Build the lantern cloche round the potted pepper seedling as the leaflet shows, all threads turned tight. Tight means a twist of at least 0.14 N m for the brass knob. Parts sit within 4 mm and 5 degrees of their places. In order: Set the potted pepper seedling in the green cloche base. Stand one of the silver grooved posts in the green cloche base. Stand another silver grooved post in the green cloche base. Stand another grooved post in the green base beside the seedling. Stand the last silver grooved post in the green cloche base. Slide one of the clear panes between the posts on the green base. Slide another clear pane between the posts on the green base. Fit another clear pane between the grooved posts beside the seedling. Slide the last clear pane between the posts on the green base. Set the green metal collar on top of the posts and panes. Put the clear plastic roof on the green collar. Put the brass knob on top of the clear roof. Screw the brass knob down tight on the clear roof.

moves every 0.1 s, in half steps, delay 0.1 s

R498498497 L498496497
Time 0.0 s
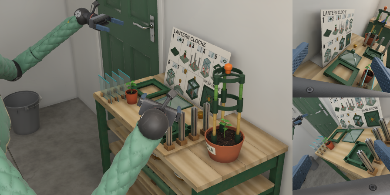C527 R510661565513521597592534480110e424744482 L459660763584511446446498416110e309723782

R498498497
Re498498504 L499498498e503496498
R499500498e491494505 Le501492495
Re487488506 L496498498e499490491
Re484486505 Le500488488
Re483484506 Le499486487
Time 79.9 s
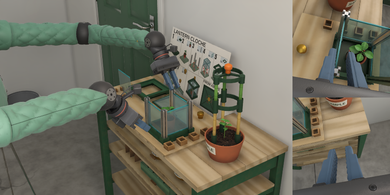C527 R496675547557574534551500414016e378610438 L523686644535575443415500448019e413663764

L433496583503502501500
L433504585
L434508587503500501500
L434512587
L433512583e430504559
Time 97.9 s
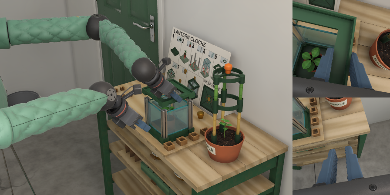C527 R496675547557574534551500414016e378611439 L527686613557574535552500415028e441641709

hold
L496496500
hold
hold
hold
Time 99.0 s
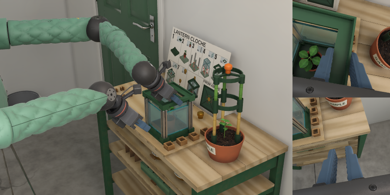C527 R496675547557574534551500414016e378611438 L527688613558574535552500414028e441642709

L495518503
L497516502
L497508502
hold
hold
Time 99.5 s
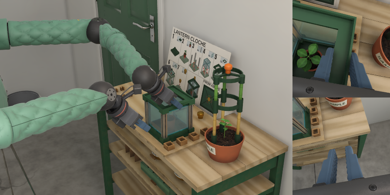C527 R496675547557574534551500414016e378611438 L527692614558574535552500414028e441644709

hold
L497498502500500500515
hold
hold
hold
hold
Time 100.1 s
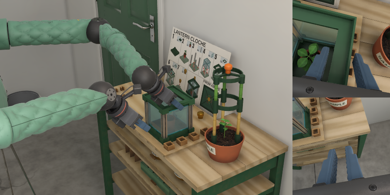C527 R496675547557574534551500414016e378611438 L527693614557574535552500414043e441644709

hold
L492490498
L484478493
L476462496
L473448505
L472444531
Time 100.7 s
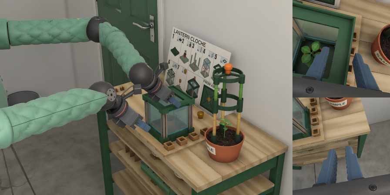C527 R496675547557574534551500414016e378611438 L523686613558574535552500414043e441641710

L473456563e489476551
L474470593
L477484605
L479494609
L482496609
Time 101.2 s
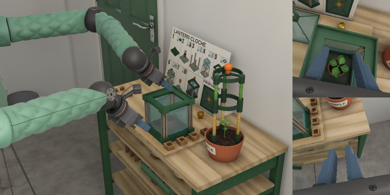C527 R496675547557574534551500414016e378611438 L517680635558574535552500414043e434637732

L482502609
L484510608
L487526602
L492546594
L498566585e467532553
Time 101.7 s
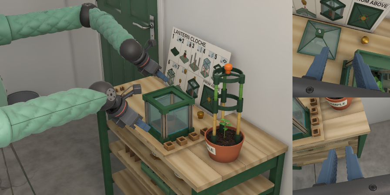C527 R496675547558574534551500414016e378610438 L514686661558574535552500414043e423641754

L505576574
L510574562
L512568554
L511554540
L512536528
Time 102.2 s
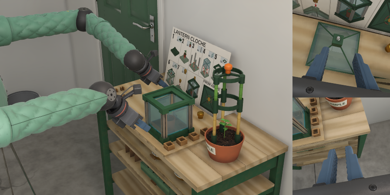C527 R496675547557574534551500414016e378611438 L517704677557574535552500414043e416649763

L508520514
L503506505
hold
hold
hold
L506508506
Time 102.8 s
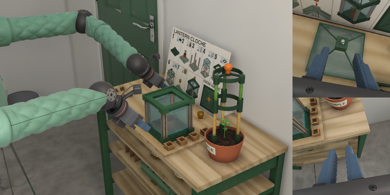C527 R496675547557574534551500414016e378610438 L518707679557574535552500414043e416651764

L516518511500502500500
L524530516
L528534518e508516486
L524532516
L517522513
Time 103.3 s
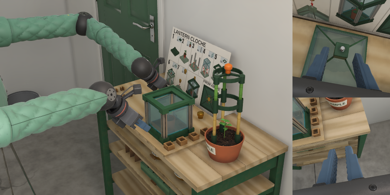C527 R496675547557574534551500414016e378610438 L524715682558574535551500414043e416654762

L507510508
hold
hold
L498496501500500500491
hold
hold
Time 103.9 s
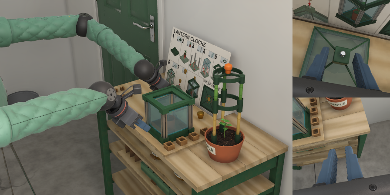C527 R496675547557574534551500414016e378610438 L525716683557574535551501414041e416655762

L498496501500500500491
hold
L496500500500500500491
hold
hold
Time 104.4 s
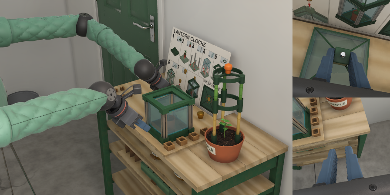C527 R496675547557574534551500414016e378610438 L525716683558574535551500414025e416654762

L498490501
L497476499
L492450498
L483426492
L475404485e506456499
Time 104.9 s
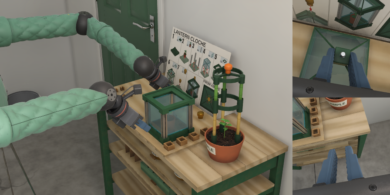C527 R497675547557574534551500414016e378610438 L525710682557574535551501414024e416653763

L466394479e509450495
L462392476e507450496
L460390473e508448493
L464396468
L470400458
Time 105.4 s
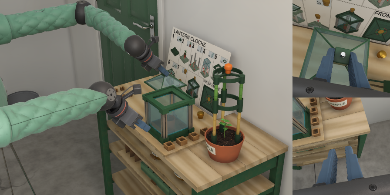C527 R496675547557574534551500414016e378610438 L516681675558574535551501414024e417636764

L480420440
L491442416
L503468397499498498500
L510484389e556496403
L511492388e555496394
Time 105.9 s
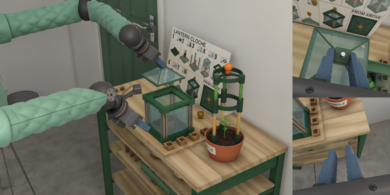C527 R497675547557574534551500414016e378610438 L515669653557574535552500415024e427631747

L512496389e549498395
L512504397
L510510409
L506518433
L501526464
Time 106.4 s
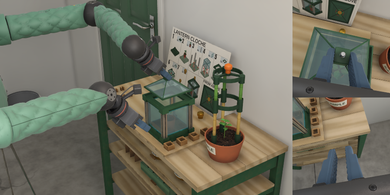C527 R496675547557574534551500414016e378611439 L518671628557574535552500415024e436631725

L498520489
L497508499
hold
hold
hold
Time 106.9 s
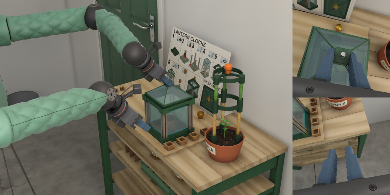C527 R496675547557574534551500414016e378611438 L519674626557574535552500414024e437633724

L497504502
L497512502
L495514503501500502500
L497510502
L497504502500500500500
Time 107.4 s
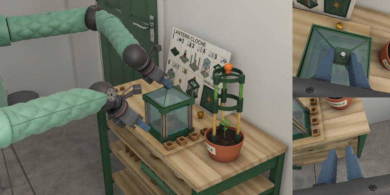C527 R496675547557574534551500414016e378611438 L518677627557574535552501414024e437634724

hold
hold
hold
L498500501500500500516
hold
hold
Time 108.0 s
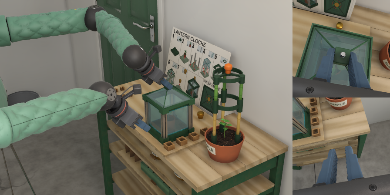C527 R496675547557574534551500414016e378611438 L518678627557574535552500414037e437635724

hold
L492490498
L482478494
L481470493498502501508
L487470494499504503500
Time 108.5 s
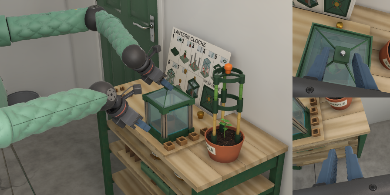C527 R496675547557574534551500414016e378611438 L517676626557574535552500414040e437633724

L502480503500508507500
L517492513500514512500
L533504524499518517500
L544512530498524520500
L553518533497528523500
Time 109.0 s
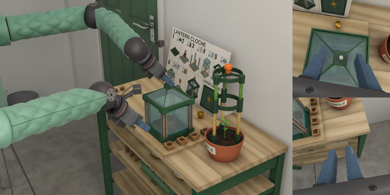C527 R496675547557574534551500414016e378611438 L521674628553580528542505409048e436633727

L555520537498530524500
L558522537497530525500
L556524538496530524500
L553528538497530523500
L550534535498530524500
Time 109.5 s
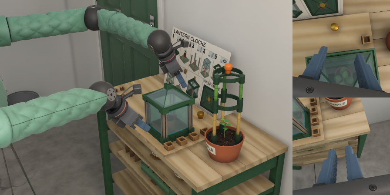C527 R496675547557574534551500414016e378611438 L536681637539591514515509401048e435637729

L545540531498530524500
L538546528498530524500
L531552523497530523500
L524558520497530523500
L522560521497528523500
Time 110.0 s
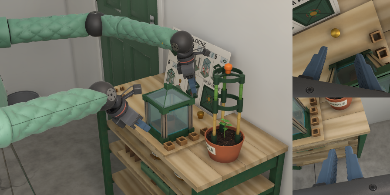C527 R496675547557574534551500414016e378610438 L547693644521598504486507401048e437644722

L520562521498530524500
L519562519499528522500
L517562516500522519500
L511558514500516512500
L504540507500508504500
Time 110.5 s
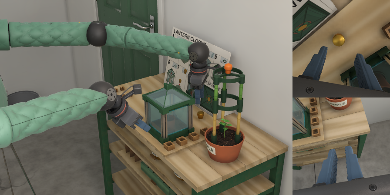C527 R496675547557574534551500414016e378610438 L553710649501600500463500407048e440651710

L500524507
L497508502500500500500
hold
hold
hold
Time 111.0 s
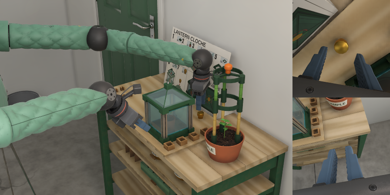C527 R496675547558574534551500414016e378610438 L553715650500600500461500408048e440653709

hold
L497510502
L497524502
L496540500500502500500
L497546502
L495542503
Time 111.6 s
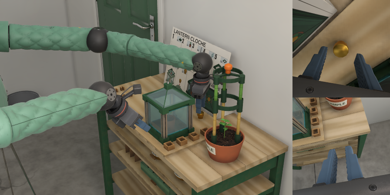C527 R496675547557574534551500414016e378610438 L553721650500600500460500408048e440657707

L495530503
hold
L496500500
hold
L497496502500502500495
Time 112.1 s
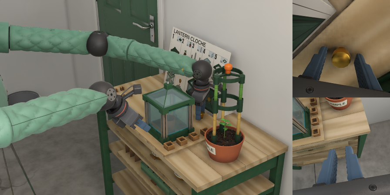C527 R496675547557574534551500414016e378610438 L553727650500600500460500408048e440659707

L498496501
L498496501500500500495
L496496500499498498495
L497496502
L497496502500500500495
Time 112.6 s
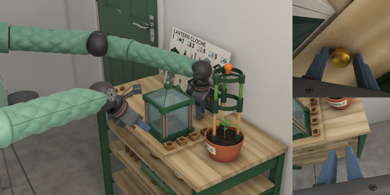C527 R496675547557574534551500414016e378610438 L553727650500600500460500408042e439659707

L497496502500502500495
L496496500500500500495
L497496502500500500495
L497496499500500500495
L498496501500500500495
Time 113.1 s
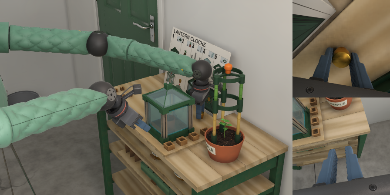C527 R496675547557574534551500414016e378610438 L553727650500600500459500409029e440659707

hold
L497488502500500500495
L496474500499500498504
L493452500499496498500
L488430496500492500500
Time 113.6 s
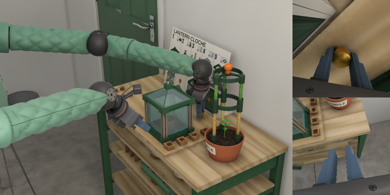C527 R496675547557574534551500414016e378610438 L553725650500600500460500408029e440657708

L483414492500482500500
L476410484500472500500
L472412484500466500500
L468414482500464500500
L466416479500462500500
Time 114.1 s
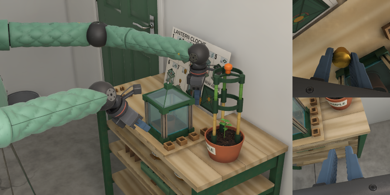C527 R496675547557574534551500414016e378610438 L548704647501600500480500402029e439647715

L462418476499462503500
L460418477499464503500
L458422477500464500500
L453428472500464500500
L448432468500462500500
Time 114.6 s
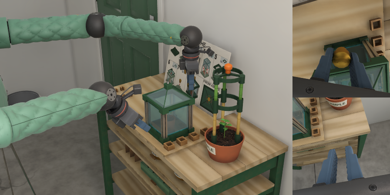C527 R496675547557574534551500414016e378610438 L539684640500600500514500401029e439638719

L445440468498462501500
L443440467500462500500e501488495
L443446467500464500500e502492492
L444452466500466500500
L452464471499470503500
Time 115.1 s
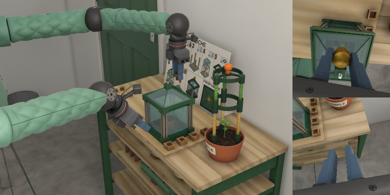C527 R496675547557574534551500414016e378610438 L525669631501600500546500411029e438633722

L457476475499476503500
L466494483500484500500
L480510491
L491514496500498500500
hold
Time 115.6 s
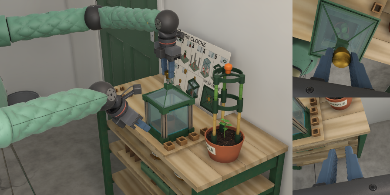C527 R496675547557574534551500414016e378610438 L518667626500600500559500419029e437634722

hold
hold
L497504502
L497510502
L498512504
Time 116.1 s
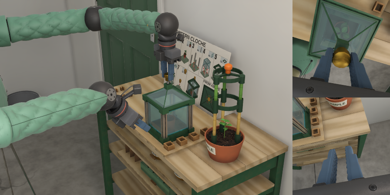C527 R496675547557574534551500414016e378610438 L517670626500600501559500419029e437635723

L497508502
L497504502
hold
hold
L498498501500544500500
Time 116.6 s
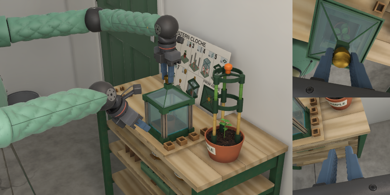C527 R496675547557574534551500414016e378610438 L517671626500600500559500419029e437636723

L498498501500590500500
L497498502500614500500
L497498502500614500500
L497498502500616500500
L498498501500614500500
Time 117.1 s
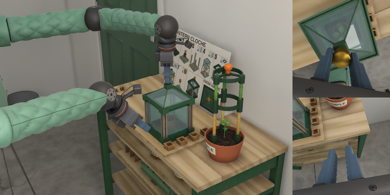C527 R496675547557574534551500414016e378610438 L517671626500600500472500404028e437634723

L497498502500614500500
L496498500500616500500
L496498500500614500500e505508485
L497498499500614500500
L498498501500614500500
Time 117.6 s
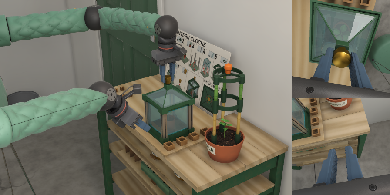C527 R496675547558574534551500414016e378609438 L517671626500600500404500474029e437634723

L497498502500614500500
L497498502500612500500
L497498502500616500500
L497498502500614500500
L497498502500616500500e506510482
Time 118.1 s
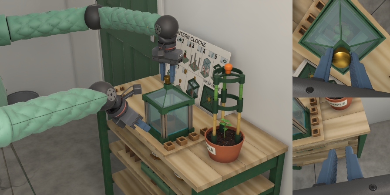C527 R496675547557574534551500414016e378610438 L517671626500600500426500568028e437633724

L496498500500616500500
L496498500500614500500
L498498501500614500500
L497498502500612500500
L497498502502612499500
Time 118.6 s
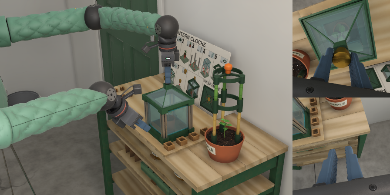C527 R496675547557574534551500414016e378611438 L517671626500600500519500598028e437633723

L497498502502606499510
L497498502500572500509
hold
L498496501
L498496501500492500500
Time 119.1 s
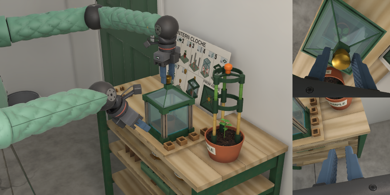C527 R496675547557574534551500414016e378611438 L517672626500600500565500576037e437633724

L497496502500454500500
L497496502500412500500
L497496502502390499500
L498496501502386499500
L497496499499384498500
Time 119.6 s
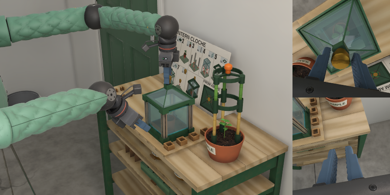C527 R496675547557574534551500414016e378611438 L517671626500600501499499600038e437632723

L496498500499386498500e507512484
L497498502500384500500
L497496502500384500500
L497498502500384500500
L497496502500384500500
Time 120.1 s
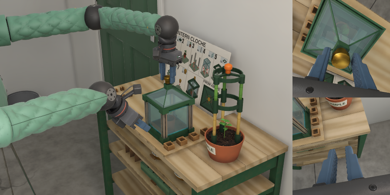C527 R496675547557574534551500414016e378610438 L517671626500600500414500551038e437633723

L498496501499386498500
L497496502499384498500
L497498502500386500500e503514486
L497498502500384500500
L497498499500384500500
